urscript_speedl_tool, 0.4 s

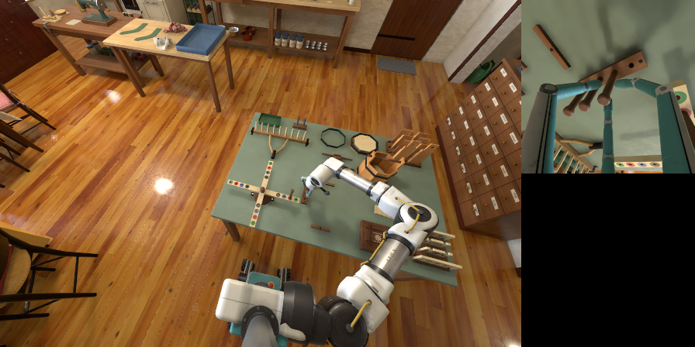R 276 1017 511, 4 96 28, -97 11 -23, 27, tips 0 -20 200, 17 10 199, -18 10 199. Base. Camera 1907, 0 86 52, 100 0 0

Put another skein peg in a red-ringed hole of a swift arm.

speedl(in_tool([0.000, 0.000, 0.000, 0.00, 0.00, 0.00]), a=5)
rq_move(234)
set_thumb([0.000, 0.017, 0.000])
set_index([-0.015, -0.008, 0.000])
set_middle([0.011, -0.008, 0.000])
set_base([0.000, 0.000, 0.000])
